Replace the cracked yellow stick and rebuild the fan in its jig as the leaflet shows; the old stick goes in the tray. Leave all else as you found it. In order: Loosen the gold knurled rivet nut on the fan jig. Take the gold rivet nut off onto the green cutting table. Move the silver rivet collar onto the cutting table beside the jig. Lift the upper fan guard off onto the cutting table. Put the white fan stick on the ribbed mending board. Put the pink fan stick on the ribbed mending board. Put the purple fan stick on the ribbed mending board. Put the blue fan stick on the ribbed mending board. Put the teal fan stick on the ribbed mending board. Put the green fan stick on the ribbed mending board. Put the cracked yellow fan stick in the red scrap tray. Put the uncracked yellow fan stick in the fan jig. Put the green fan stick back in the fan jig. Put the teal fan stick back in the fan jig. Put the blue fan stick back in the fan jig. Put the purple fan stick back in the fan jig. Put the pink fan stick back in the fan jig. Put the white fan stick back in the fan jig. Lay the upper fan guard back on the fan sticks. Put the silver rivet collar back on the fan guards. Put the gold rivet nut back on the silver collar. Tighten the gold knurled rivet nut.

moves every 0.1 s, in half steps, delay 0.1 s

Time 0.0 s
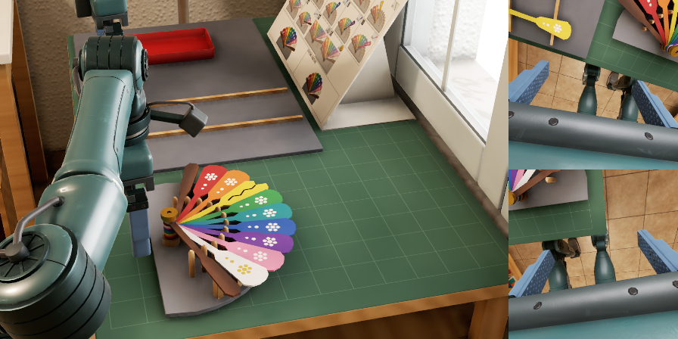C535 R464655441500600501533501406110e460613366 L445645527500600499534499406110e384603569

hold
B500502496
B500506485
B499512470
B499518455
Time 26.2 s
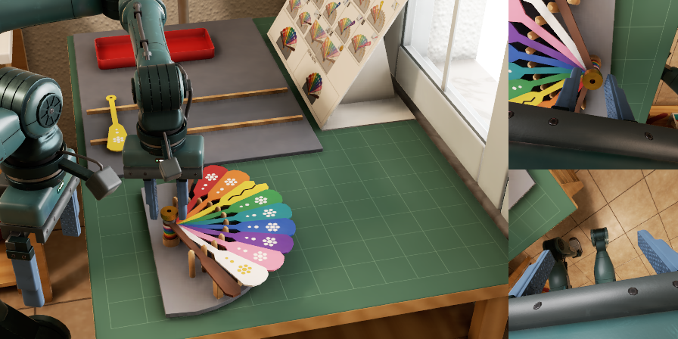C535 R445655420500600501485501401110e406612357 L469686483500600500402500521032e448627555

L500500500500610500500
L500500500500612500500e500500500
L500502500501610501500
L500502500501612501500
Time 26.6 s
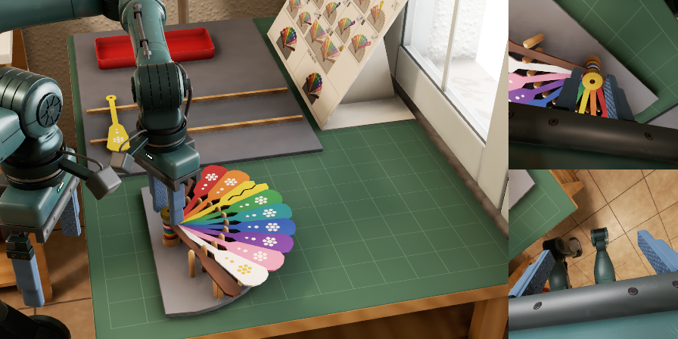C535 R445655420500600501485501401110e406612356 L469686483500600500450500586032e448628555

L500500500500612500500
L501498501500610500500e499494501
L500500500500608500500
L500500500500612500500
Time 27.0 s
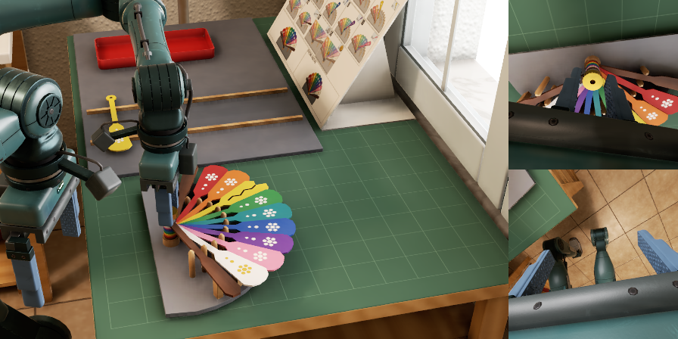C535 R445656420500600501485501401110e406613357 L469686483500600500521500598032e448628555

L500498500500610500500
L500500500500586500500
L500502500500540500500e500494500
hold
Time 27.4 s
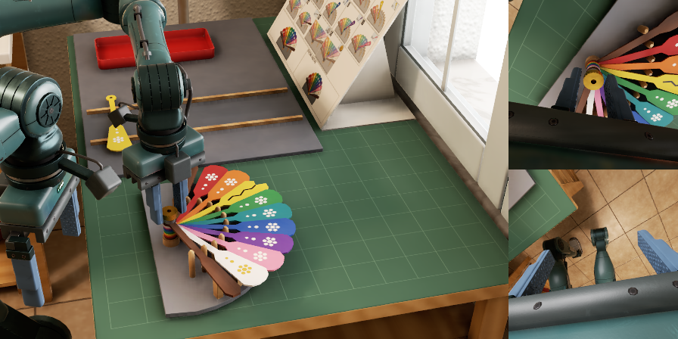C535 R445655420500600501485501401110e406613357 L469686483500600500578500562032e448629555

L500500500
L500500500500500500468
hold
hold
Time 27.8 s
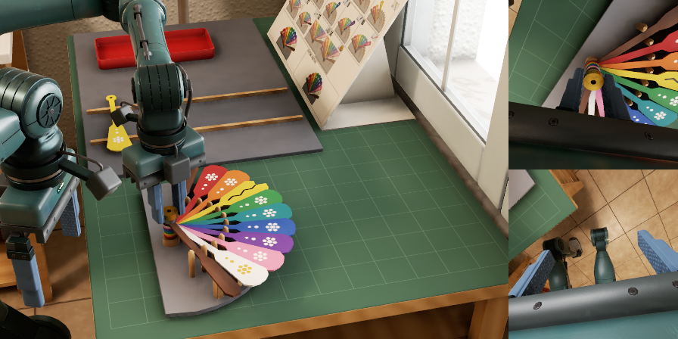C535 R445655420500600501485501401110e406613357 L469686483500600500579500561024e448628555

hold
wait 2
L500500500500454500500
L500500500500406500500
L500500500500390500500
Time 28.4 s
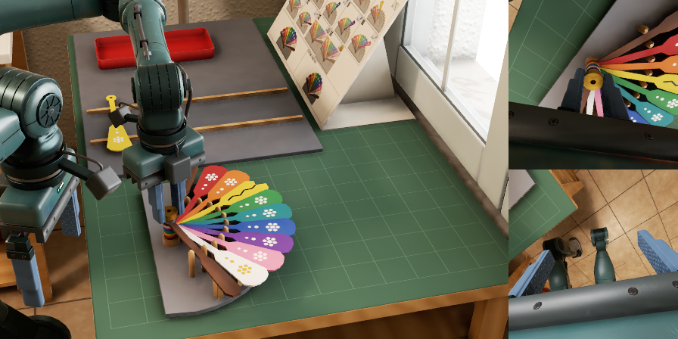C535 R445655420500600501485501401110e406613357 L469686483500600500563500578023e448628555

L500500500500390500500e500496500
L500500500500390500500
L500500500500388500500
L500500500500390500500e500496500
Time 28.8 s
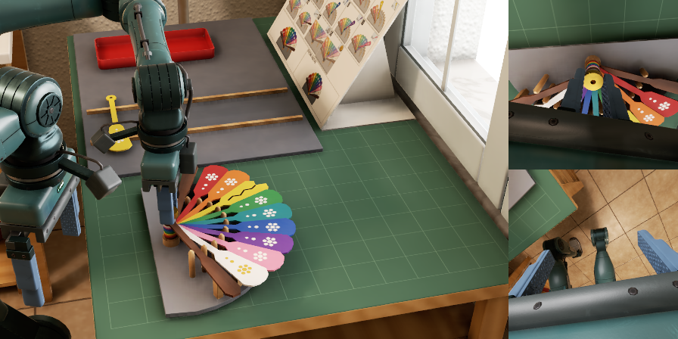C535 R445655420500600501485501401110e406612357 L469686483500600500495500600023e448628555

L500500500500390500500
L500500500500390500500e500496500
L500500500500390500500
L500500500500390500500e499492501
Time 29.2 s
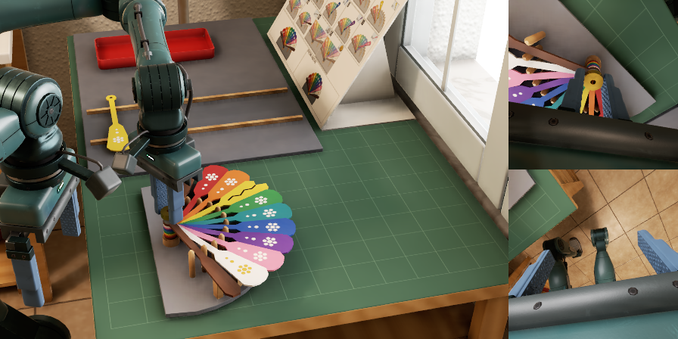C535 R445655420500600501485501401110e406612356 L470686482500600499416500554023e448627555

L499500501500390500500
L499500501500390500500
L499500501500390500500
L500500500501388501500e501492496
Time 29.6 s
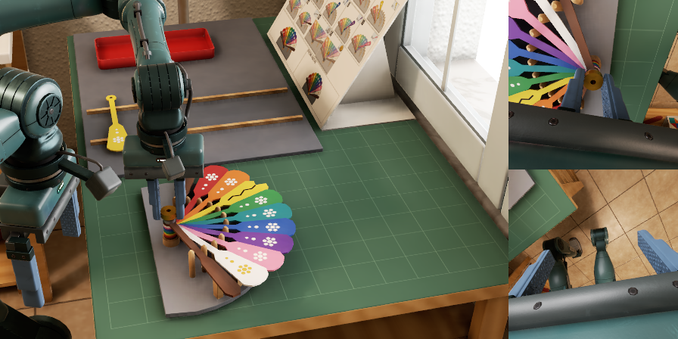C535 R445655420500600501485501401110e406613357 L470686482500600499403500474023e448627555

L500500500501388501500
L499500501500390500500
L499500501499388499500
L500500500500388500500e500496500
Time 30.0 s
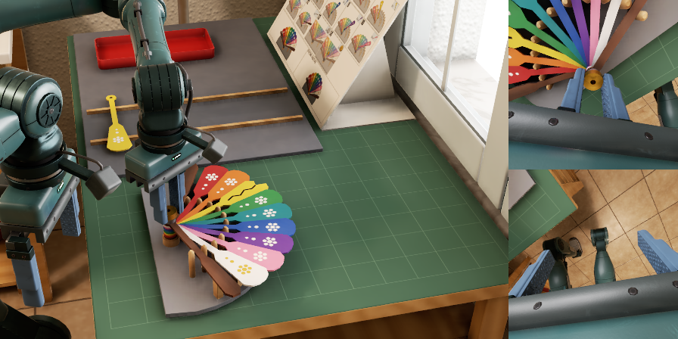C535 R445655420500600501485501401110e406613357 L469686483500600500454500411023e448626555

L500500500500388500500
L500500500500390500500e499490501
L500500500500390500500
L500500500500390500500
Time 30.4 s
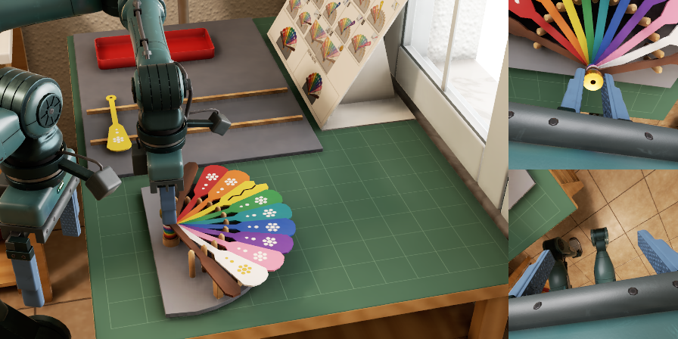C535 R445656420500600501485501401110e406613357 L469686483500600500536500407023e448625554

L500500500500390500500
L500500500500388500500e500496500
L500500500500396500500
L500500500500436500500
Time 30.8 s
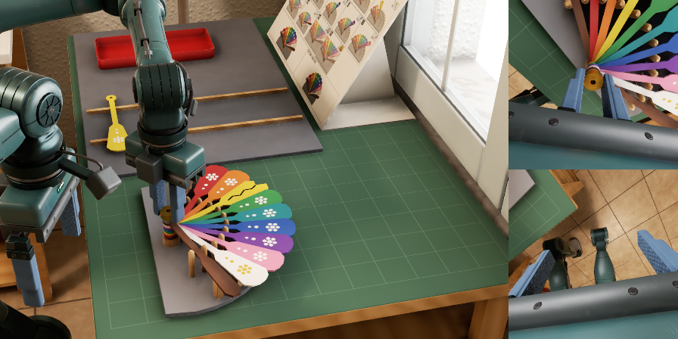C535 R445655420500600501485501401110e406613357 L470686483500600500593500464023e448624554

hold
hold
hold
L499500501500500500510
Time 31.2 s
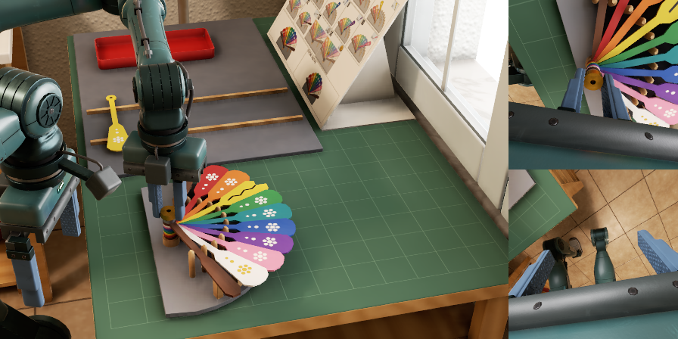C535 R445655420500600501485501401110e406613357 L470686483500600499598500482023e448625555

L499500501500500500509
hold
hold
L501500499500524500500
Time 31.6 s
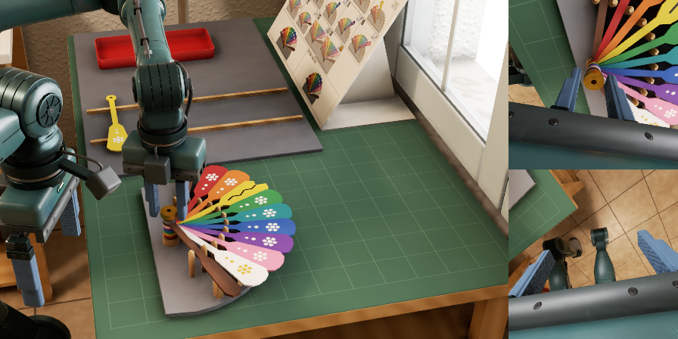C535 R445655420500600501485501401110e406613357 L469686483500600499598500482032e448625555

L501500499500568500500e501498496
L500500500500600500500
L500498500500610500500
L500500500500610500500e500502500
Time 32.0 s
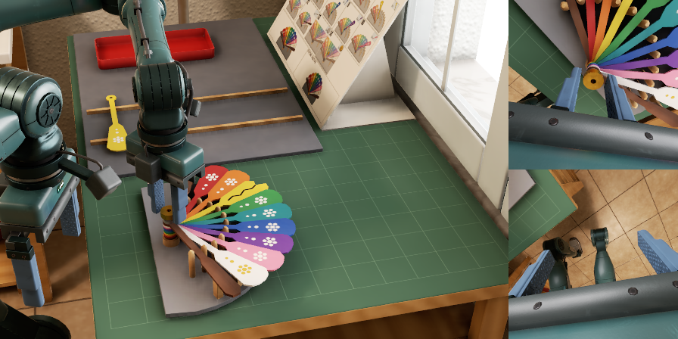C535 R445655420500600501485501401110e406612357 L469685483500600499566500425032e448625555

L500500500500608500500
L500500500500610500500
L500500500500612500500
L500500500500610500500e500500500
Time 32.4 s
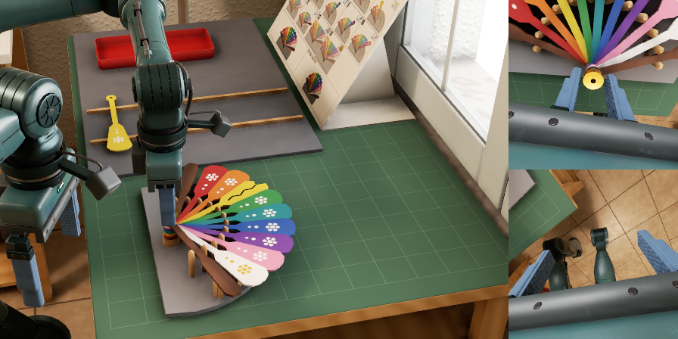C535 R445655420500600501485501401110e406613357 L470685483500600499489499401032e448626555

L500500500500610500500
L500500500501610499500
L500502500503612500500
L500500500501612501500e500500500
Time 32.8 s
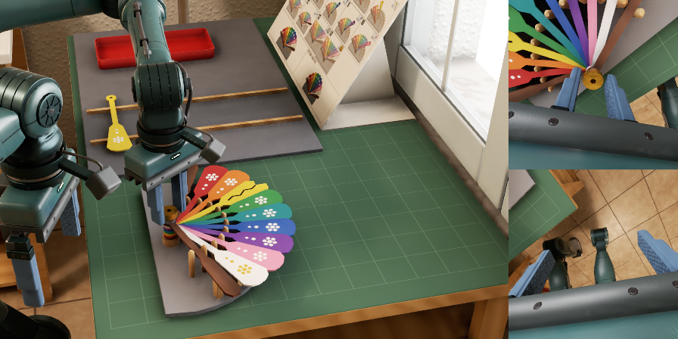C535 R445655420500600501485501401110e406612357 L469686483500600500419500441032e448627555

L500500500500612500500
L500498500500610500500
L500500500500610500500e500502500
L500500500500610500500
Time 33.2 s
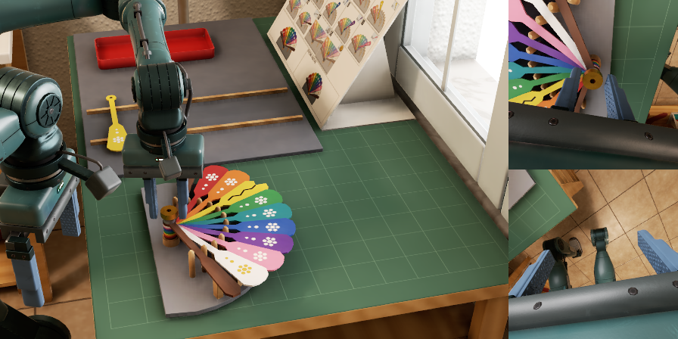C535 R445655420500600501485501401110e406612357 L469685483500600500402500520032e448627555

L500500500500612500500
L500500500501612501500e500500500
L500500500501610501500
L500500500500612500500
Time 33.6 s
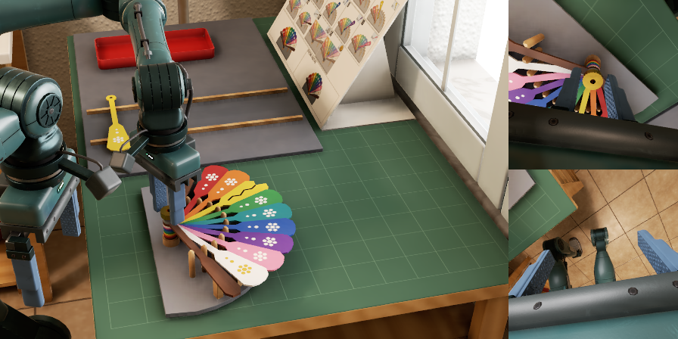C535 R445655420500600501485501401110e406613357 L469685483500600500450500587032e448628555

L500500500500610500500e499498504
L500500500500610500500
L500500500500610500500
L500500500500610500500
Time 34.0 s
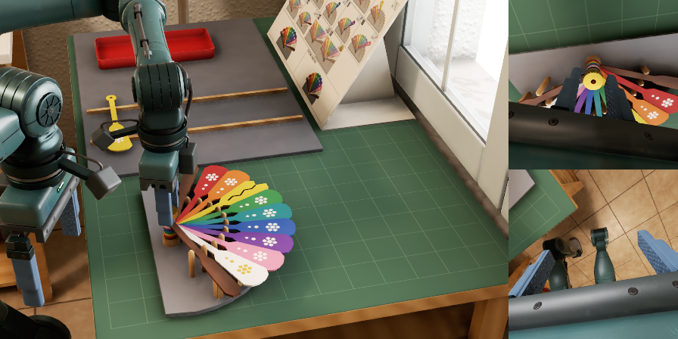C535 R445655420500600501485501401110e406613357 L469685483500600500531500595032e448628555

L500500500500610500500e500500500
L500500500500586500500
L500500500500540500500
L500502500500510500500
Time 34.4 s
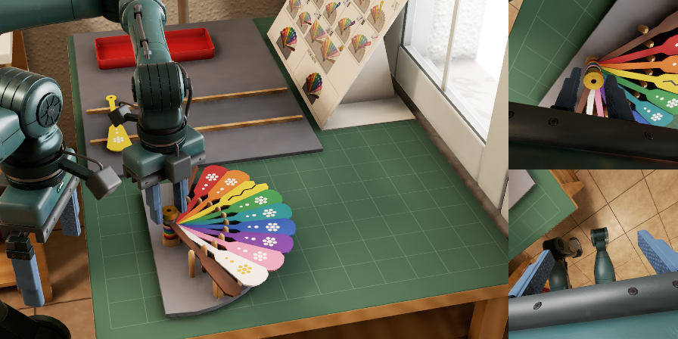C535 R445655420500600501485501401110e406612357 L469685483500600500579500561032e448628555

L500500500
L500500500500500500468
hold
hold
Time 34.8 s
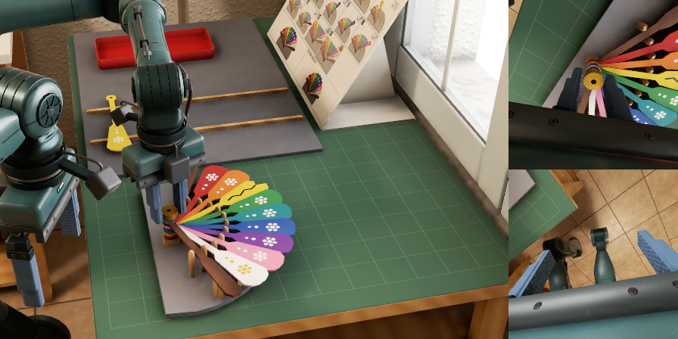C535 R445655420500600501485501401110e406612357 L469686483500600500579500561024e448628555

hold
hold
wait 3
L500500500500454500500
L500500500500406500500e500496500
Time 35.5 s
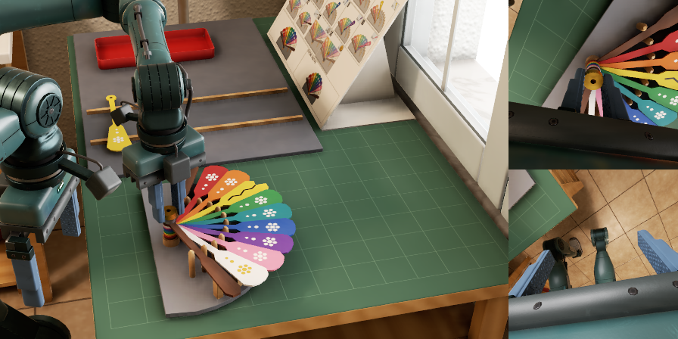C535 R445655420500600501485501401110e406612357 L469686483500600500570500571022e448629555

L500500500500390500500
L500500500500390500500
L500500500500392500500e499492501
L500500500500388500500
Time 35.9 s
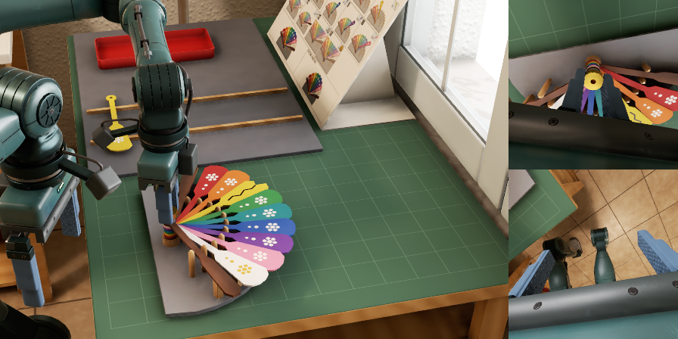C535 R445656420500600501485501401110e406613357 L470685483500600499495501600022e448628555

L500500500500390500500
L500500500500388500500
L499500501500388500500e500494500
L499500501500390500500
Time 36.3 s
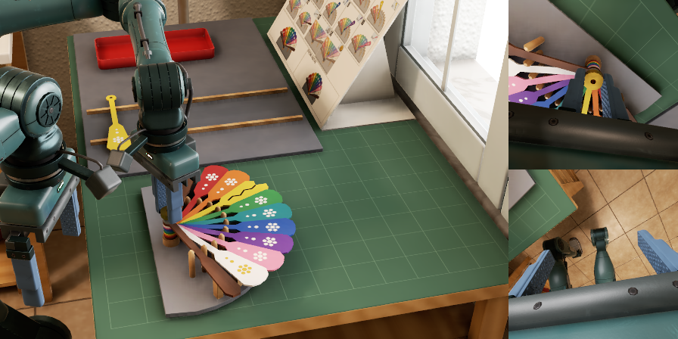C535 R445655420500600501485501401110e406613357 L469685483500600499422500563022e448627555

L500500500500390500500
L500500500501390501500
L500500500501390501500e500494500
L499500501500388500500
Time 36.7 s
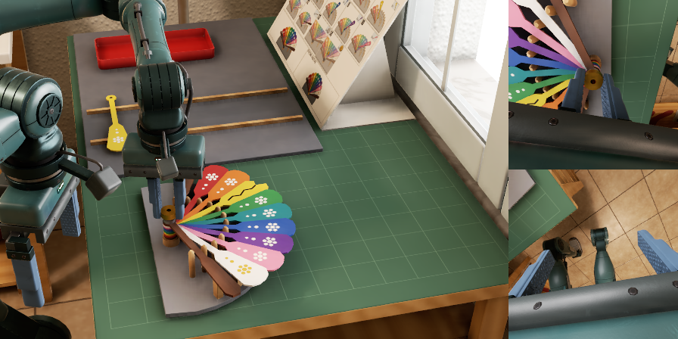C535 R445655420500600501485501401110e406613357 L470685482500600499401500484022e448627555

L499500501500388500500
L500500500500390500500e500496500
L500500500500390500500
L500500500500392500500e500490497
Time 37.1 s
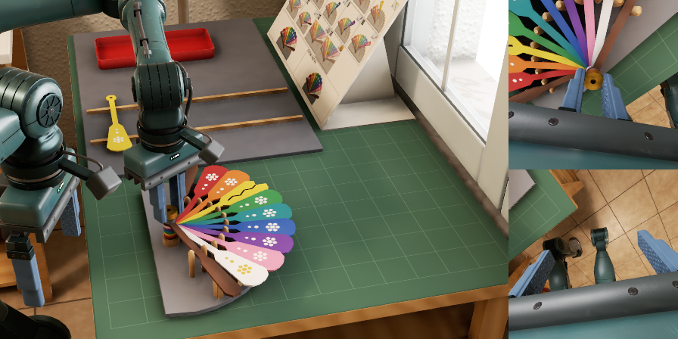C535 R445655420500600501485501401110e406612357 L470685483500600499446500416022e448626555

L499500501500390500500
L499500501500388500500
L500500500500388500500
L500500500499390501500e500496500
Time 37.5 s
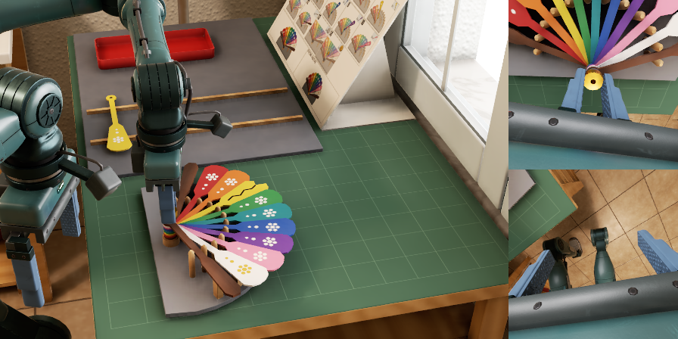C535 R445655420500600501485501401110e406613357 L470685483500600500526500403022e448625555

L500500500500390500500
L500500500500388500500
L500500500500388500500e499492501
L500498500499398499500
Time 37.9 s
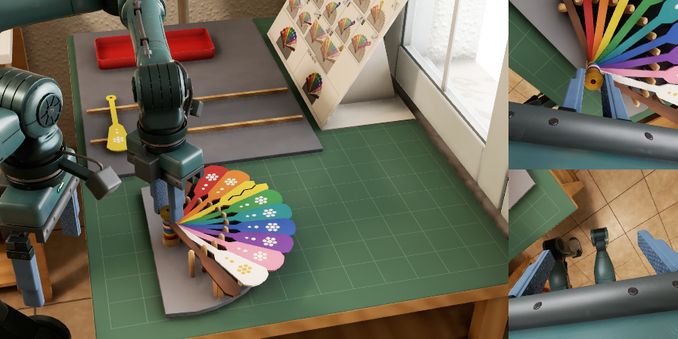C535 R445655420500600501485501401110e406613357 L469685483500600500589500455022e448624554

L500496500500436500500
L500492500500476500500
L500488500
L500488500
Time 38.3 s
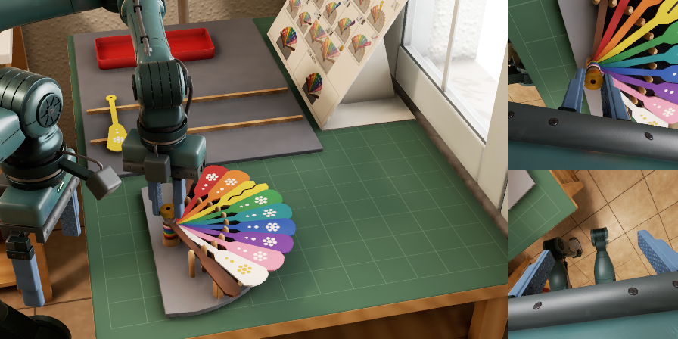C535 R445655420500600501485501401110e406613357 L469684483500600500598500482022e448624555

hold
hold
hold
L500486500500502500500
L499474501500504500500
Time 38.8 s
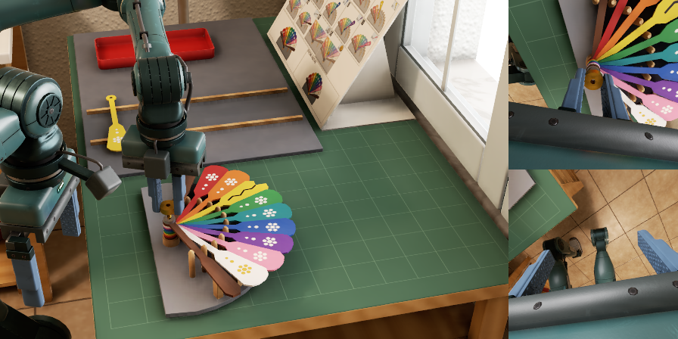C535 R445655420500600501485501401110e406613357 L469683483500600500598500482022e448623555

L494476506500508500500
L490484510500516500500
L487494516500526500500
L482502521500532500500
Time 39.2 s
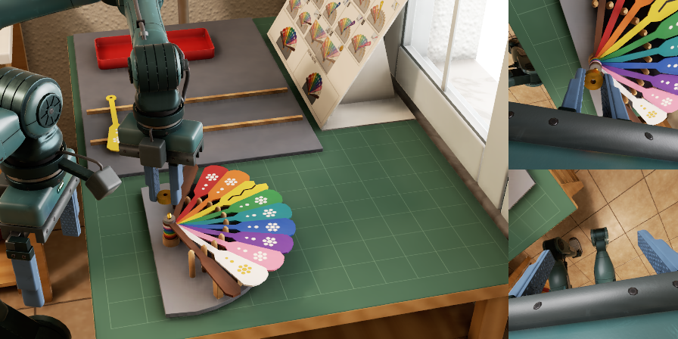C535 R445655420500600501485501401110e406613357 L468678484500600499597500475022e447621556

L479508524501534501500
L478508523501536501500
L479508521500536500500
L480508523500536500500e487500527
